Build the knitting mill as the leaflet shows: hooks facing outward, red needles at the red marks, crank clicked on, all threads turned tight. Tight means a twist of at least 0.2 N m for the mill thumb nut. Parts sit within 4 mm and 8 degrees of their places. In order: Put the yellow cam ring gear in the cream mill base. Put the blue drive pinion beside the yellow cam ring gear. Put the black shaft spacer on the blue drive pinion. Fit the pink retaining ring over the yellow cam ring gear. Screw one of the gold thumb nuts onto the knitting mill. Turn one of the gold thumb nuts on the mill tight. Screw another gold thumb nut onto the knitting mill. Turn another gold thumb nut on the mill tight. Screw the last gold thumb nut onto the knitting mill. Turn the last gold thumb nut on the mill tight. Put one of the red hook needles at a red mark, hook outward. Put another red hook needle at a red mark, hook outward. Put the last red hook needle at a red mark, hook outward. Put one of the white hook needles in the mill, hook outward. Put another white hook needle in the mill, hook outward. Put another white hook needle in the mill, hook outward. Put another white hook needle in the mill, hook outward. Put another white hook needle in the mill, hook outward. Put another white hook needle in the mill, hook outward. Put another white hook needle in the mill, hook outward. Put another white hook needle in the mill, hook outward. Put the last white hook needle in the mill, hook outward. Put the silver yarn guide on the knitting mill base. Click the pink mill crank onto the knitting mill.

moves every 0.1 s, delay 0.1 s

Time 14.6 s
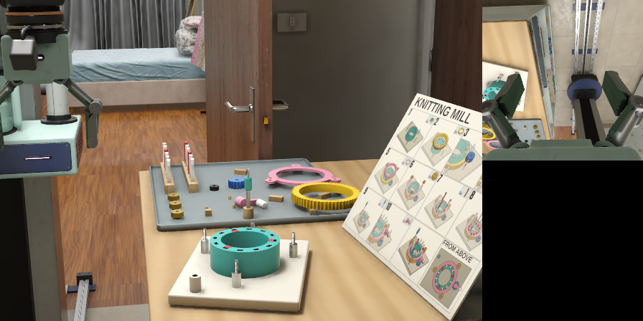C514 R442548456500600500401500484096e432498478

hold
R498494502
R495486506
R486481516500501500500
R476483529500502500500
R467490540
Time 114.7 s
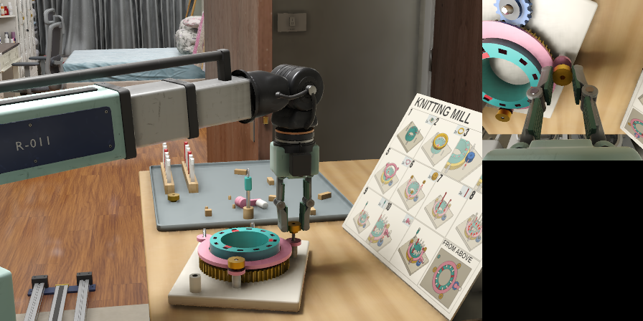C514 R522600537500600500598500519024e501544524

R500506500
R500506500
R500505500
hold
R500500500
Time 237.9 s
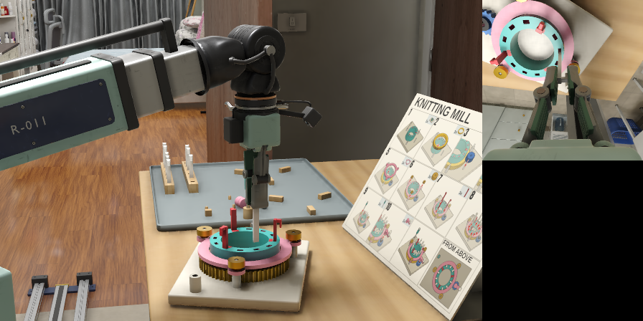C514 R506582516501600499536499407012e484530505

R500502501
R500505501
R501507501
R501507500500501500500
R501507500
R500507500
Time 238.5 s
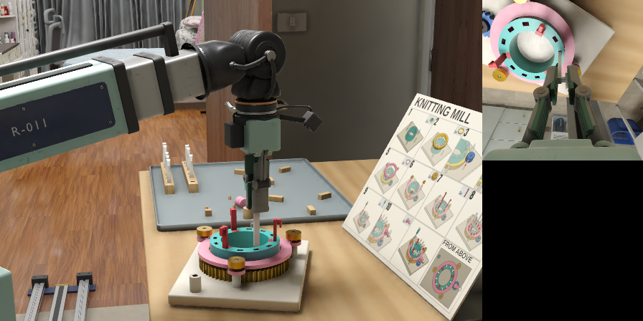C514 R506584516501600499536499407012e484532505

R500507500
R500507500
R500507500
R500507500
R500507500
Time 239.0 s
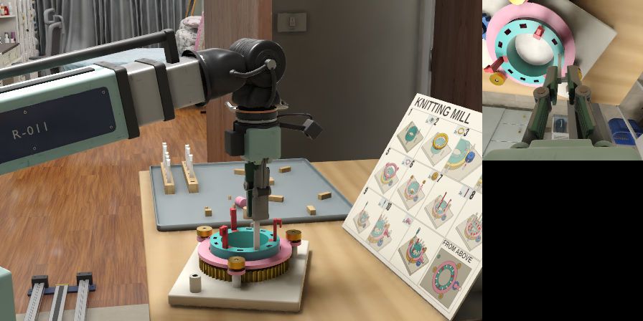C514 R506587516500600499536499407012e484534505

R500507500
R500507500
R500507500
R500506500
R500506500
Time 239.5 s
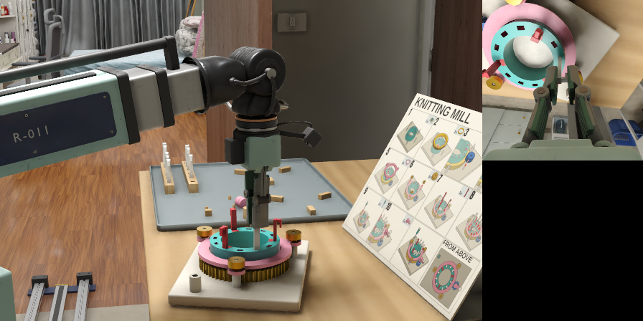C514 R506590516500600499536499407012e484537505

R500506500
R500507500
R500507500
R500507500
R500507500
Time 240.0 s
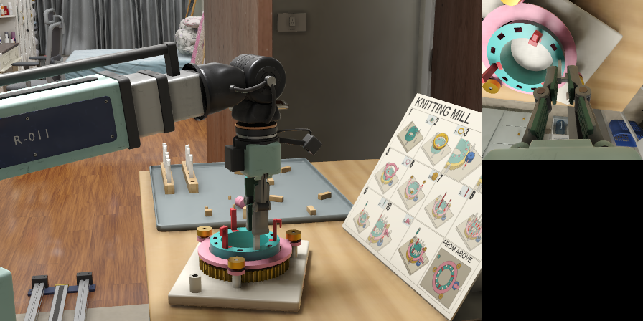C514 R506593516500600499536499407012e484539505

R500507500
R500506500500500500510
R500503500500500500509
hold
hold
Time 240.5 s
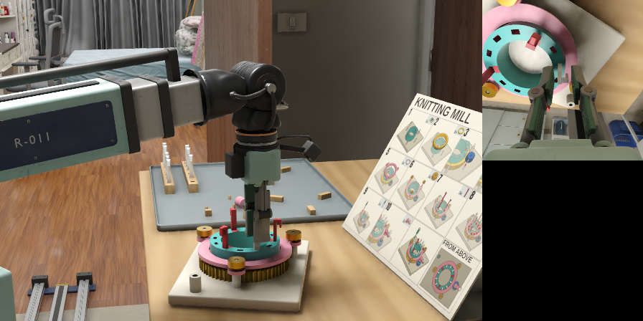C514 R506596516500600499536499407021e484541505

hold
hold
R500489500
R499477503
R494469517
R488470533500501500500
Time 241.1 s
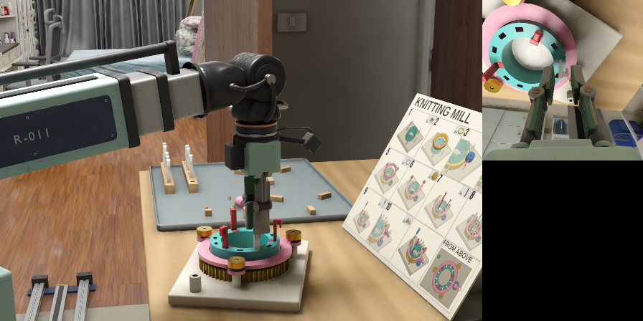C514 R506591517501600499536499407021e484539505

R483480549500502500500
R479491558500503500500
R478498562500503500500
R477501563500503500500
R477501564501503500500
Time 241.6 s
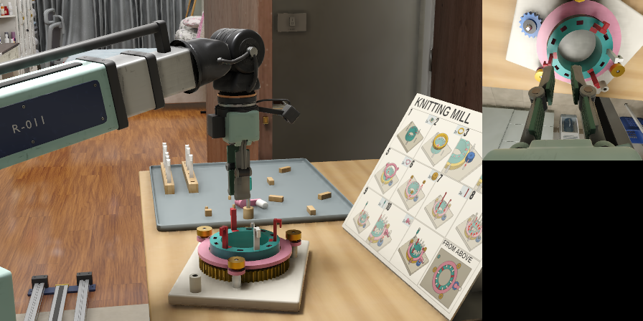C514 R498585539501600499532498405021e479532522

R477502564501503501500
R477502564501503501500
R477502564501503501500
R477502564501503500500
R477501564501503500500
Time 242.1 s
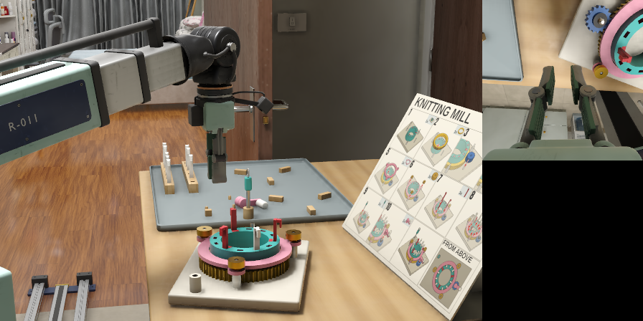C514 R488585567500600499528499404021e472532546

R477501564
R477501564500503500500
R477502563500503500500
R477502563501503501500
R477502563501503501500
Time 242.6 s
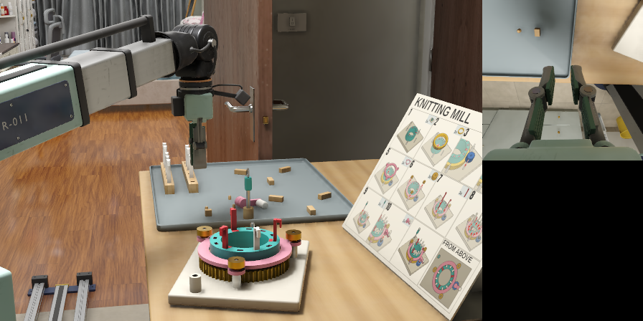C514 R478586595501600499524499403021e465532572

R477501564
R477501564501503500500
R477501564501503500500
R477502564500503500500
R477503564500503500500
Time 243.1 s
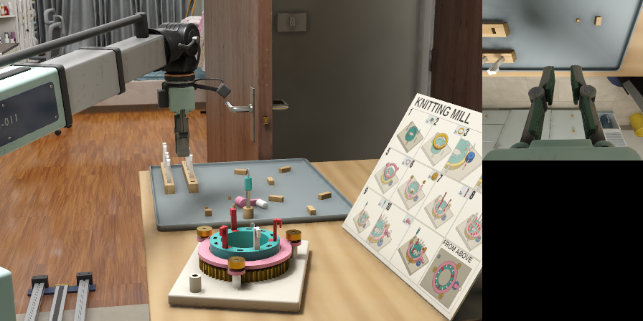C514 R468586622501600499519499402021e458532597

R477505562500503500500
R479509558501503500500
R484516544
R490522528
R495518513
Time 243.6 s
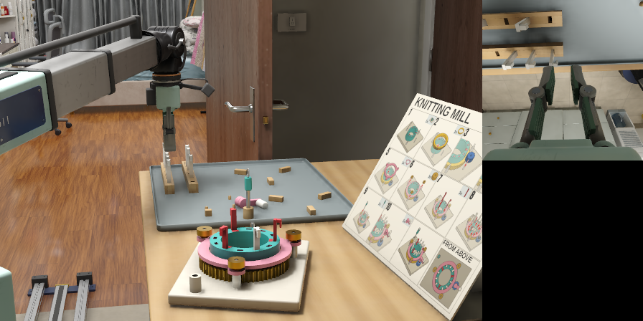C514 R459591647501600499516499401021e451535622

R498510504
hold
hold
hold
R500506500
R500512500
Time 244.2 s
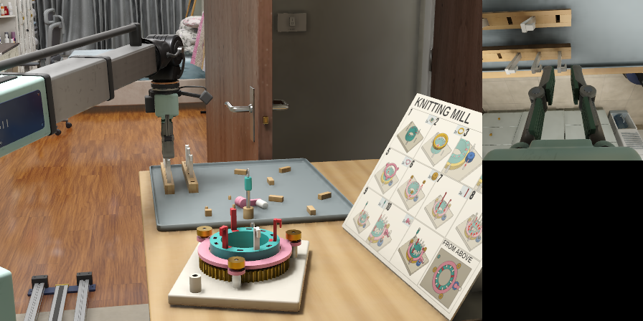C514 R458594648501600500516500401021e450539625

R500516501
R500515500
R500511500
R500507500
R500504500
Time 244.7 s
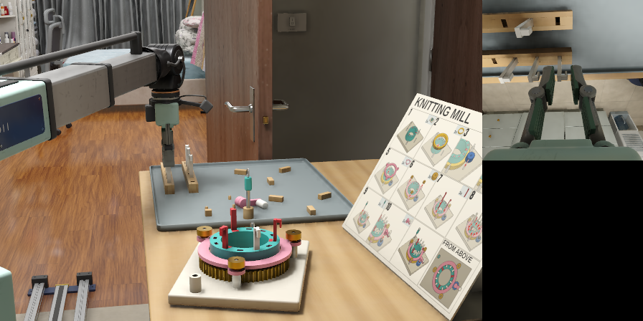C514 R458600649501600500516500401021e450544625

hold
hold
R500500500500500500479
hold
hold
hold
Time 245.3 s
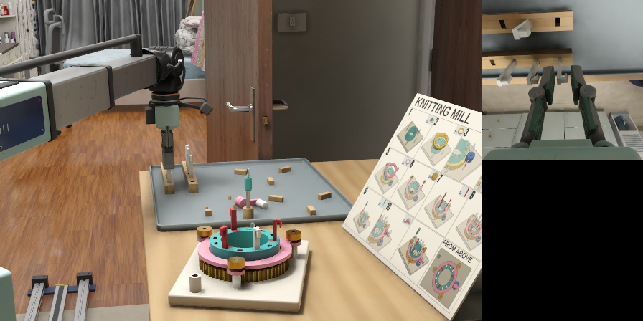C514 R458601649501600500516500401019e450545625

hold
hold
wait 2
R500488500
R500476500
R500463499
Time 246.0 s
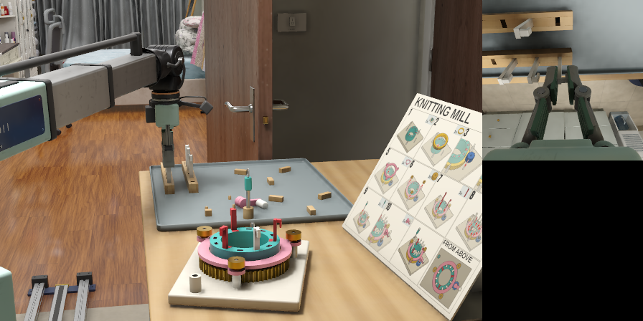C514 R458599649501600500516500401012e450544625

R501457495
R506458481500501501500
R511462464500502501500
R516473449500504500500
R518484440500504500500
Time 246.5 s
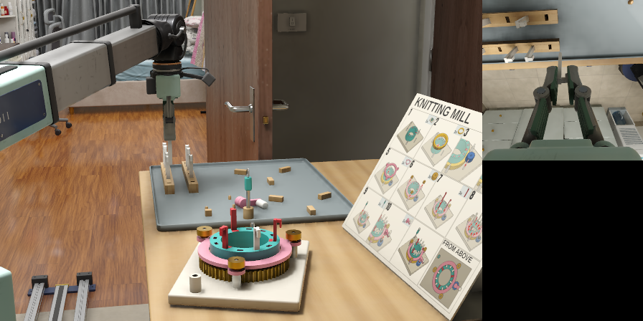C514 R460582641500600500514500401011e451529620

R519491437500504500500
R520494435499504500500
R520495435499505500500
R519495435499505500500
R520495435500505500500
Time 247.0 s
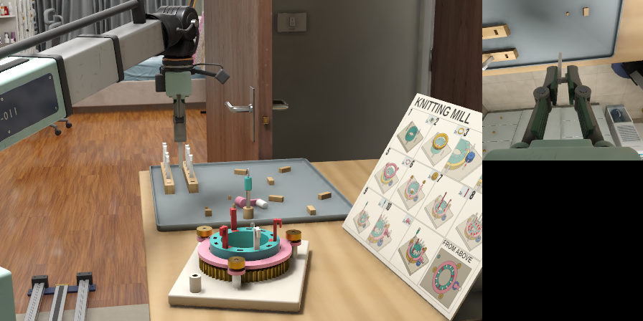C514 R469578613500600500507500400011e458525594

R520495435500504499500
R520496436500504499500
R519496436499504500500
R520495435499504500500
R520495435499504500500
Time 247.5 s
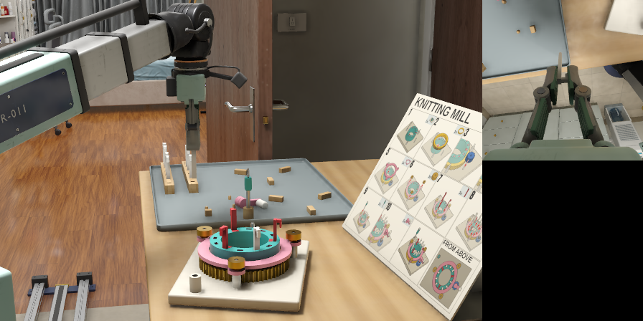C514 R478576585500600500501500400011e464524567

R520495435500505500500
R519495435500505500500
R519495435500505499500
R520495435499504499500
R520496435499504500500
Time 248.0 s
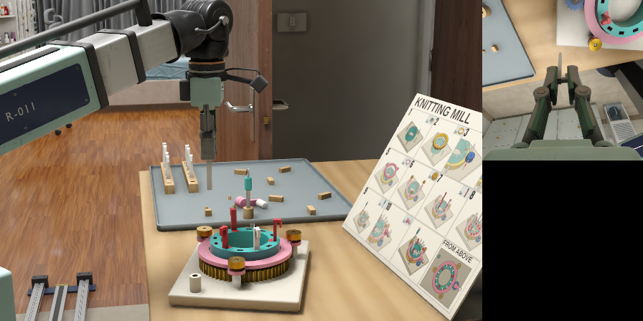C514 R486573557500600501494501400011e469523541

R520496436499504500500
R519496436499504500500
R519498436499505499500
R519507438500505500500
R517518444500504500500
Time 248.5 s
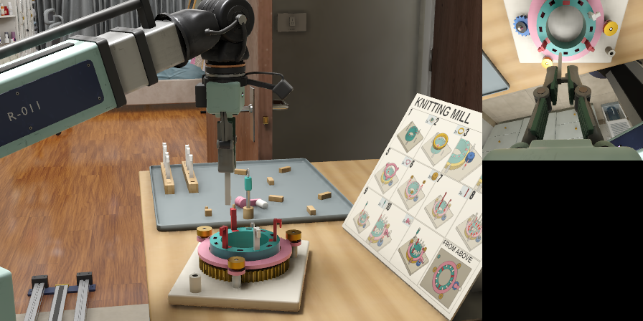C514 R495572529500600500487501401011e475522517

R512527461
R507529478
R503522491
hold
hold
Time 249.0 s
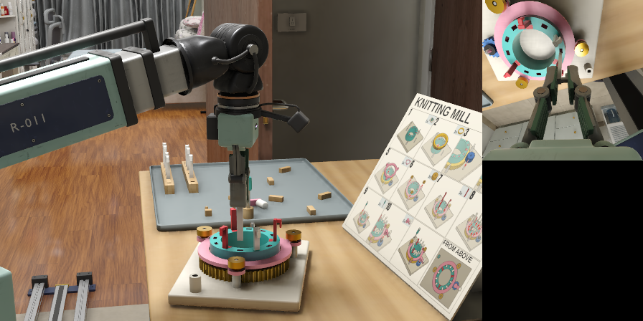C514 R499582515500600500485500401011e478530503

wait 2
R500501501
R500504501
R500506500
R499507500
R499507500
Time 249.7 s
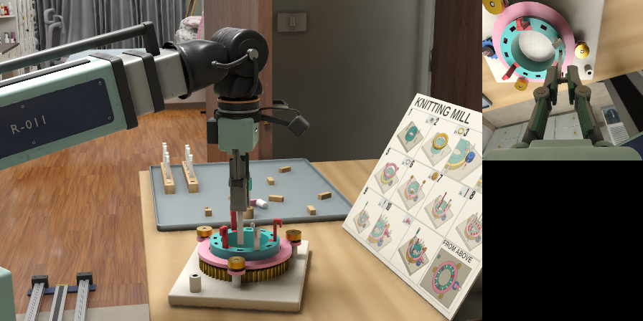C514 R499583515500600500485500401011e478531503

R500507501
R500507500
R500507500
R500507500
R500507500
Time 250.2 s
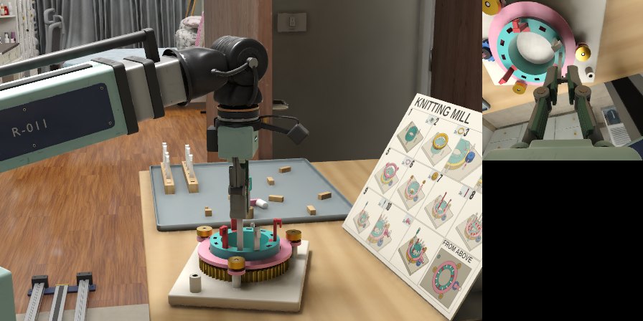C514 R499586516500600500485500401011e478534503

R500506500
R500506500
R500507500
R500507500
R500507500
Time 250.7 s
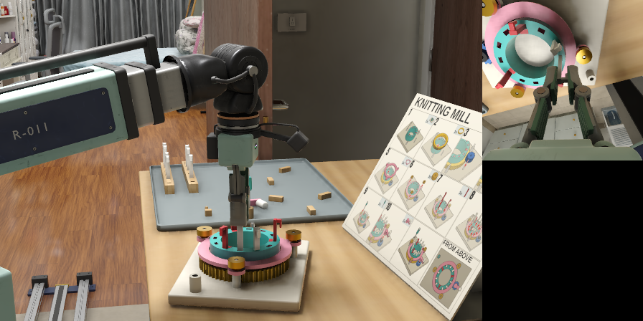C514 R499589516500600500485500401011e478536503

R500507500
R500507500
R500506500
R500506500
R500507500
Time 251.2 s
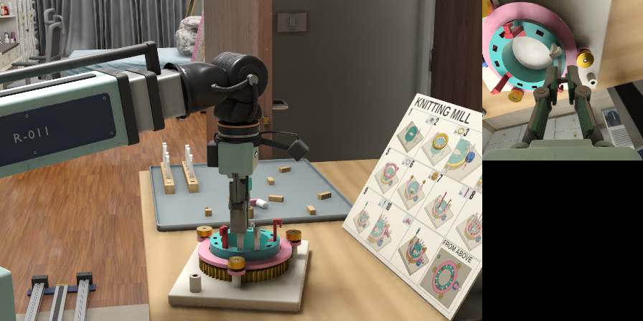C514 R499592516500600500485500401011e478539503

R500507500
R500507500
R500506500500501500510
R500504500500501500509
hold
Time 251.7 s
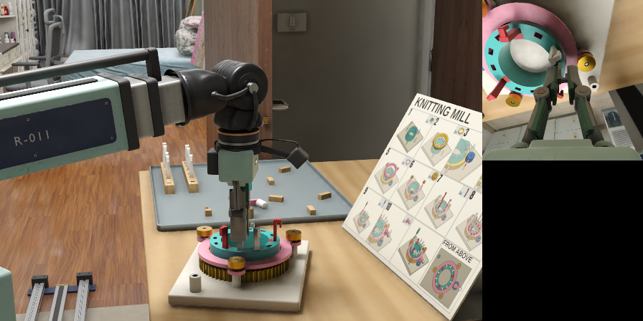C514 R499595516500600500485500401011e478541503

hold
hold
hold
hold
R500489500
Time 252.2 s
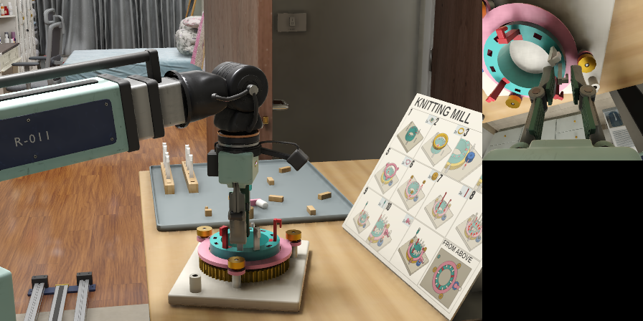C514 R499596516500600500484500401021e478541503

R499478503
R497469515500499500500
R494470531500498500500
R491479548500497500500
R489490558500496500500
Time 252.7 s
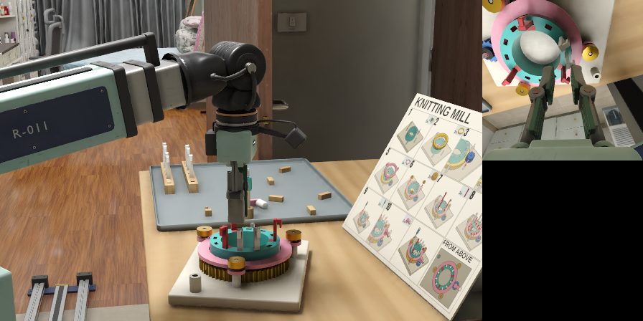C514 R498587520500600501485501401021e477534507

R487498562500496500500
R487501564500496500500
R487501564500496500500
R487501565500496500500
R487501565500496501500
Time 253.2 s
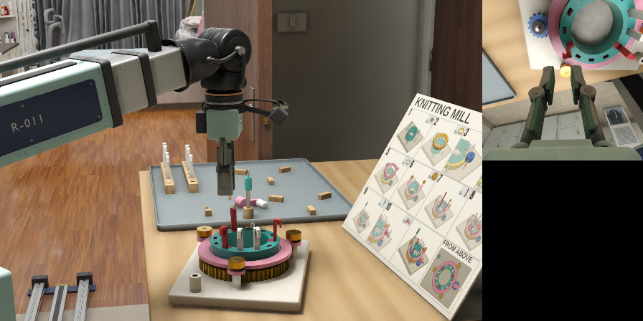C514 R493585546501600500491500400021e474532530

R487502565501496501500
R488502564501496500500
R488502564501496500500
R487501564500496500500
R487501564500496500500
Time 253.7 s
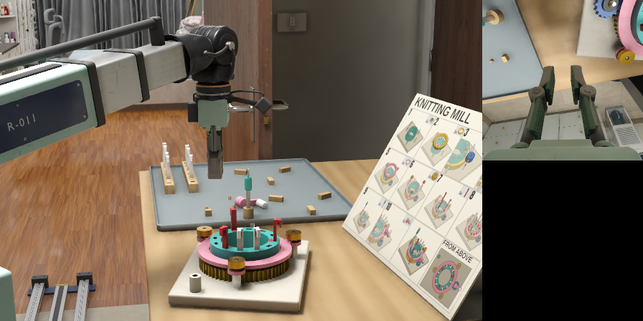C514 R487585574501600500497500400021e472532555

R487501564500496500500
R488501564501496500500
R488502565501496501500
R487502565501496501500
R487502565500496500500
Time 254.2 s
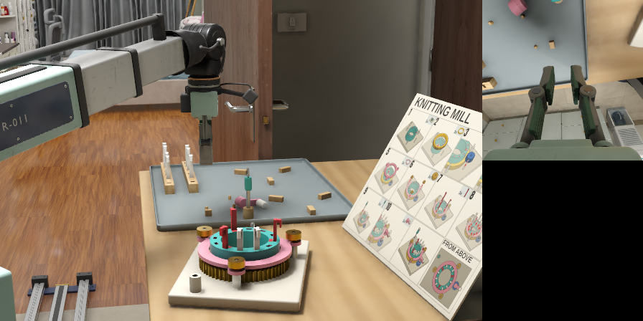C514 R482586602500600499503499400021e469532582

R487501564500496500500
R487501564500495500500
R488501564501496500500
R487502565501496500500
R487502564501496500500
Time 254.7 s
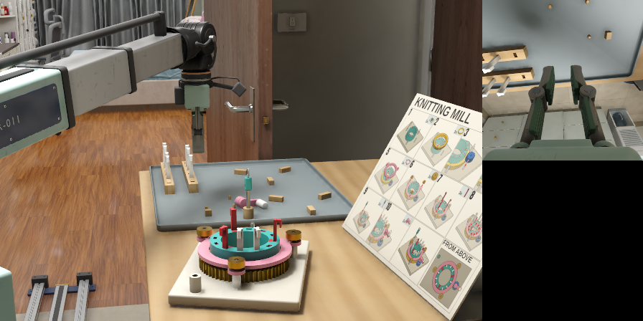C514 R476587631500600499509499400021e465532609

R487505563500496500500
R488509558500496500500
R492517544500497500500
R495522527
R498518512
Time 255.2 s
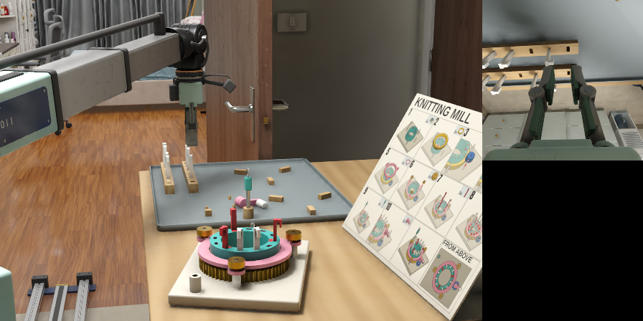C514 R471590656501600499515499401021e461535634

R499509504
hold
hold
hold
R500507500
R500513500
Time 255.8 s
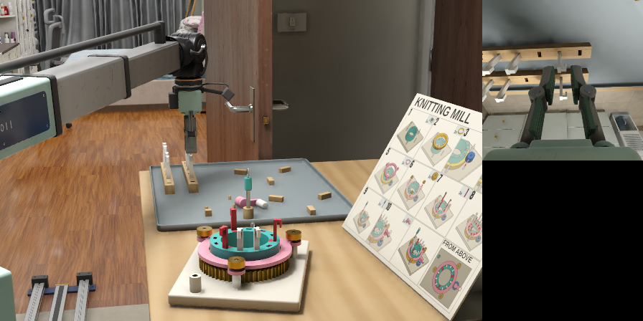C514 R470594659500600499515499401021e461539637

R500516500
R500515500
R500511500
R500507500
hold
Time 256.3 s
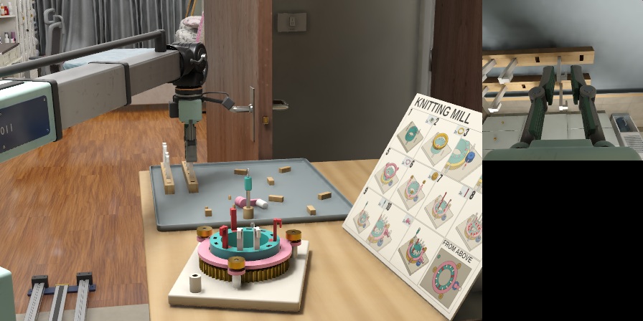C514 R470600659500600499515499401021e461544636

hold
R500501500500500500479
hold
hold
hold
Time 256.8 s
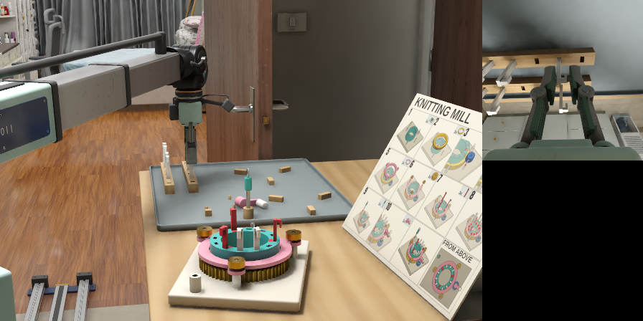C514 R470601660500600500515499401012e461545636

R500500500
hold
hold
R500488500
R500475499
R500462498
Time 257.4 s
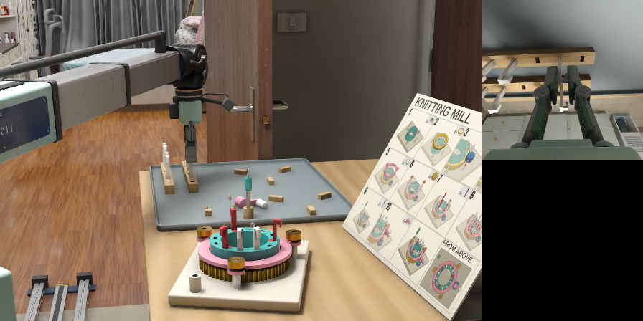C514 R470599660500600500515499401011e461544636

R502456493500499500500
R507460478500497500500
R512467459500494500500
R516479444500491500500
R518488436500490500500
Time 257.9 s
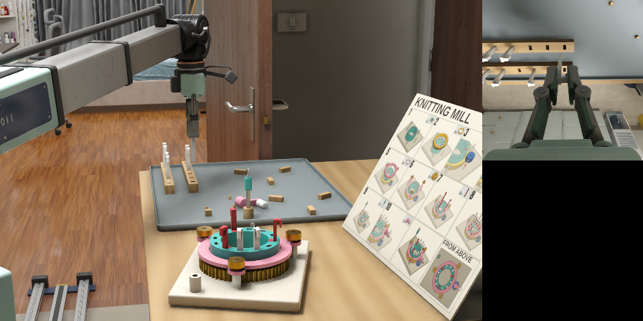C514 R473583651501600500520500402011e463530630

R519494434500490500500
R520495434500490500500
R520495433499490500500
R519495433499490500500
R519495433499490500500
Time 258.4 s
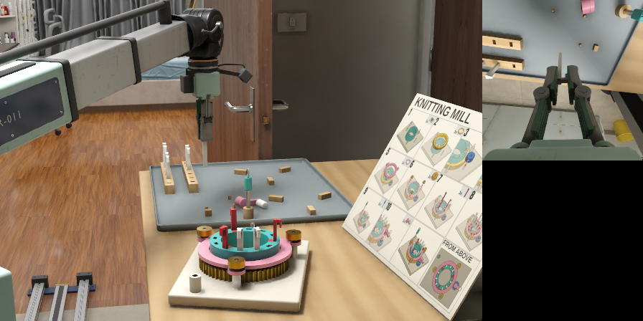C514 R481579622500600500535500406011e469526603

R519495434500490500500
R520495434500490500500
R519495434500490500500
R519495433499490500500
R519495433499490500500
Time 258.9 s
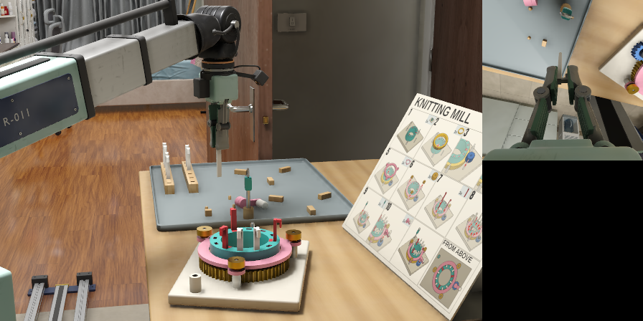C514 R490577593500600501549501413011e475525575

R520495433499490500500
R520495434499490500500
R519495434500490499500
R519495433500490499500
R519495433499490499500
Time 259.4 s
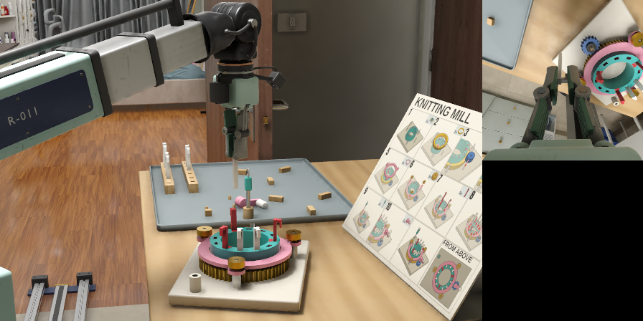C514 R499575564500600500561500421011e481523549

R520496433499490500500
R520496434499490500500
R519497434499490500500
R518503436499490500500
R517512441499490500500
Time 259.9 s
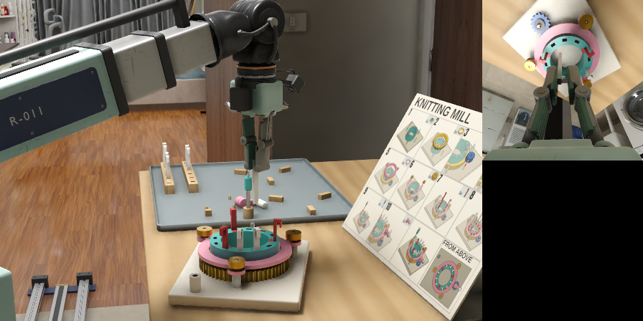C514 R507573535500600500573500431011e487522523

R513522457
R508527474
R503521489500499499500
hold
R500503499
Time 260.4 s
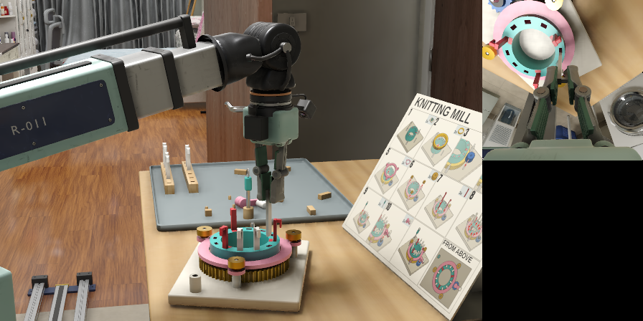C514 R512582520500600500578500437011e490529509

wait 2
R500501501
R500503501
R500505501
R500506500500500501500
R500506500
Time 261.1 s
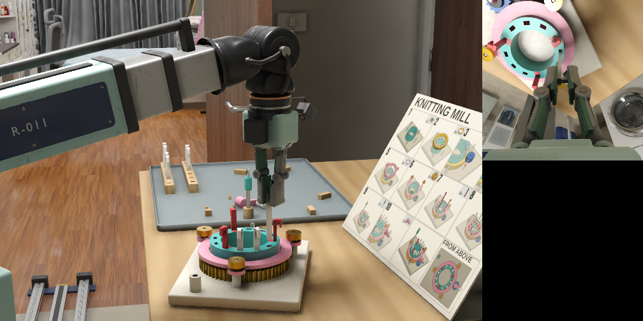C514 R512583520501600500578500437011e490531508

R501506500
R501506501
R501506501
R500506500
R500506500
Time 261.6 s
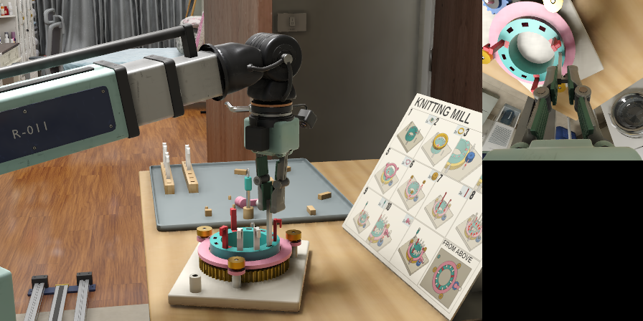C514 R512586521500600500578500437011e490533509

R500507500
R500507500
R500507500
R500507500
R500507500
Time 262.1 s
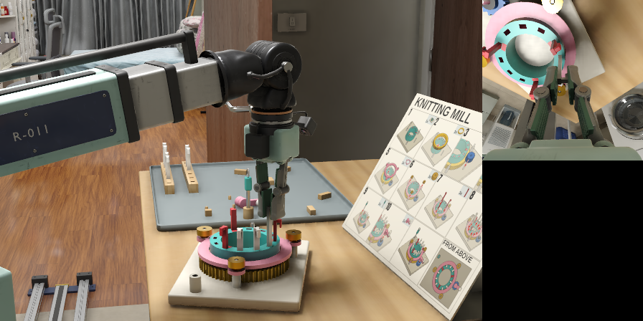C514 R512589521500600500578500437011e490535509

R500507500
R500506500
R500506500
R500507500
R500507500
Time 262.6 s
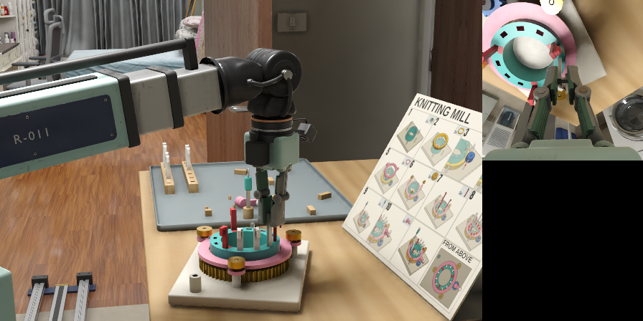C514 R512591521500600500578500437011e490538508

R500507500
R500507500
R500507500
R500507500
R500505500501500500510
